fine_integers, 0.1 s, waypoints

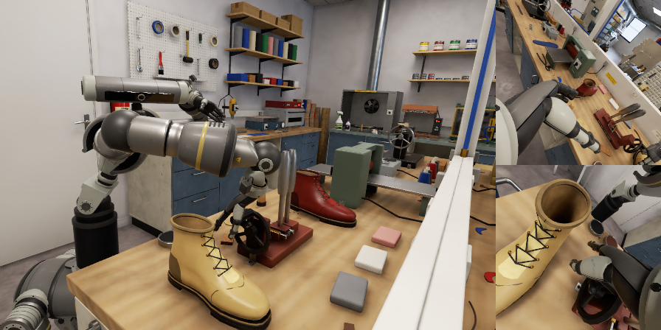R 558 -529 111, 21 -20 -96, -70 65 -29, 55, tips 31 58 93, 23 122 80, 4 129 86, -8 27 76, -20 38 82. L 491 46 363, 22 -89 -39, -89 -35 30, 81, tips 13 10 103, 18 -89 104, 3 -89 105, -11 -90 102, -24 -88 86. Camera 473 -1162 441, 14 96 -23, 99 -13 5
55811,-52860,11082,-11948,27487,-4093,5469,3121,5791,9308,2265,12159,8043,375,12882,8565,-773,2673,7558,-2024,3843,8237,49087,4638,36282,18484,-10001,9361,8060,1261,1030,10331,1775,-8899,10427,334,-8948,10526,-1056,-9013,10209,-2359,-8788,8574

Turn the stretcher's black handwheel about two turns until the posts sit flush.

55544,-52835,11473,-11430,27874,-3920,5533,3121,5691,9308,2259,12184,8038,375,12868,8489,-773,2873,7658,-1924,3643,8137,49009,4687,36373,18476,-10005,9379,8060,1260,1028,10332,1775,-8898,10428,334,-8947,10526,-1057,-9014,10208,-2360,-8788,8574
